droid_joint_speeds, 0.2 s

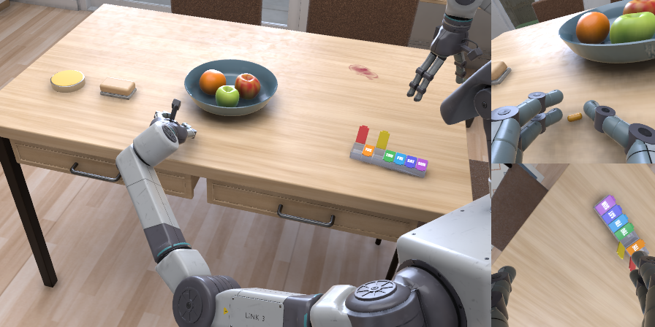R joints 136 57 -79 92 -79 115 128, 610 -295 932, -1 0 -100, 0 100 0, 126, tips 0 -75 146, 12 74 147, -12 74 147. L joints 81 28 -24 60 -106 49 -149, 960 232 776, 75 -51 -42, -64 -71 -28, 23, tips 0 20 145, 12 -19 146, -12 -19 146. Torso joints 25. Camera -82 651 1575, 66 -40 -64, -50 -87 3

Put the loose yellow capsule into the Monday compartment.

[0.00, 0.00, 0.00, 0.00, 0.00, 0.00, 0.00, 0.00, 0.000, 0.000, 0.000, 0.000, 0.000, 0.000, 0.000, 0.000, 0.000, -0.02, -0.01, 0.00, -0.03, 0.03, -0.02, -0.05, 0.82, 0.000, 0.000, 0.000, 0.000, 0.000, 0.000, 0.000, 0.000, 0.000, 0.000]
